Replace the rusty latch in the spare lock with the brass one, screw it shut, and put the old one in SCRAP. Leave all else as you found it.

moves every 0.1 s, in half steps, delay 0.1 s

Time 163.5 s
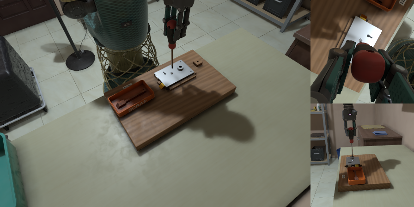C555 R509600393491599489425500566031e415503452

R486498505501390501500e412522423
R486500502501390499500e413532419
R486500499501390499500e417542414
R485498495500390500500e423552408
R488500492500392500500e431560409
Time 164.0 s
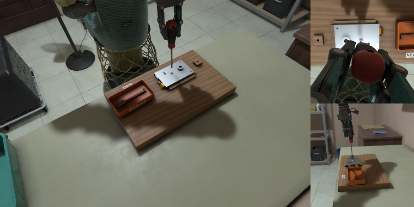C555 R505600394505599487406500467031e391510431

R491500490500392500500e441568411
R492500488500392500500e453572416
R494500487500394500500e464574422
R498500486499396499500e478572428
R501500486499396499500e491570433
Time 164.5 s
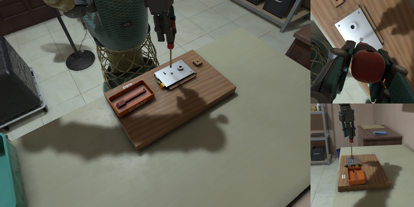C555 R502600390513599498480500402031e376529407

R504500486500394500500e502568439
R508502488500394500500e514566447
R509502489497394500500e524562452
R510500491497396500500e530554459
R513500494500396500500e537548464
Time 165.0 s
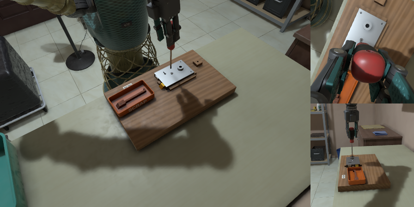C555 R504600387510599510573500432031e377547391

R514502498500396500500e543544470
R516500499499394499500e547542474
R515500502499392499500e549538477
R515500505499388501500e551534481
R514502509499390501500e548532484
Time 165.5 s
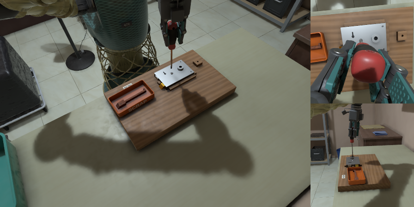C555 R507600386497599514596499526031e389559383

R511500512500390500500e540530488
R508500512499388499500e534526490
R507500510499402499500e523508498
R505500512500426500500e511482509
R502498509500454500500
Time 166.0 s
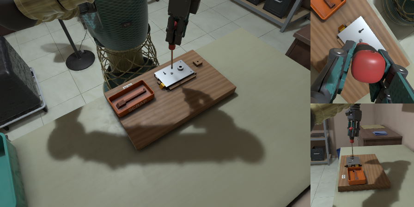C555 R510600389487599505532499595031e399566380

R500498503500480500500
hold
hold
hold
hold
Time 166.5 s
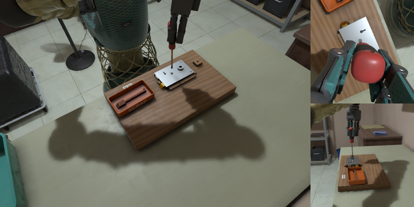C555 R510600389487599503517499598031e400564381

R500514500
R501526501499500501500
R501526501
R501520501
R500516500
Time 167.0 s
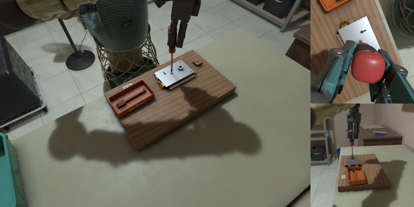C555 R510605390486599502517500598031e400565381

R499514499500504500500
R499508496500522500500
R497506494500546500500e490496501
R496506490500576500500
R492506488500598500500e475480509
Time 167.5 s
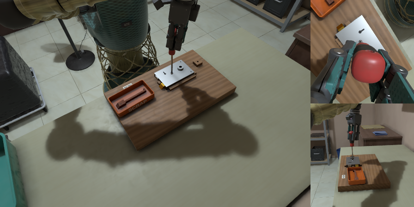C555 R510606389488599506541499591031e398565380

R491506490499608501500e467476511
R488506492500612503500e462470515
R488506495500612503500e459466518
R486504496500612503500e459460523
R486504499500608503500e462456526
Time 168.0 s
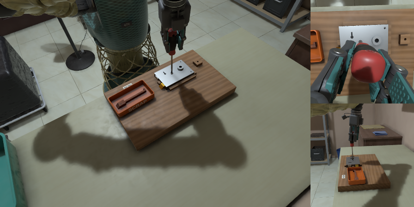C555 R507606386500599514599498512031e388558384

R487504504501606504500e465454529
R487504506501606504500e469450534
R490504509503606503500e474446540
R491504511503606503500e482440546
R494504511503604503500e490436552
